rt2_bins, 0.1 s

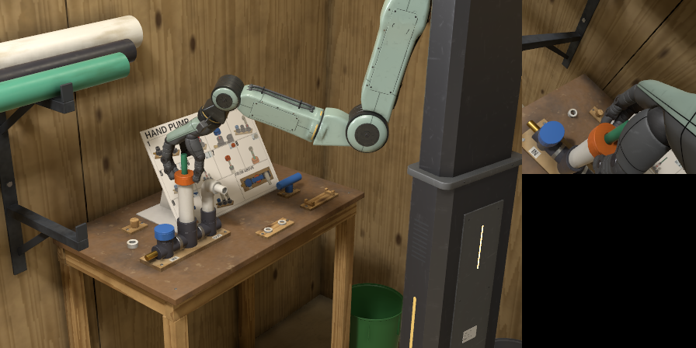R 468 372 994, 0 1 -100, 91 41 0, 45, tips 17 23 148, 32 87 150, 8 87 150, -14 51 67. Base. Camera -1163 1301 1801, 75 -53 -40, -58 -81 0

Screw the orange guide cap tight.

0 128 128 128 128 129 111 190 128 128 128 128 128 128 128 128 128 128 129 128 128 128 128
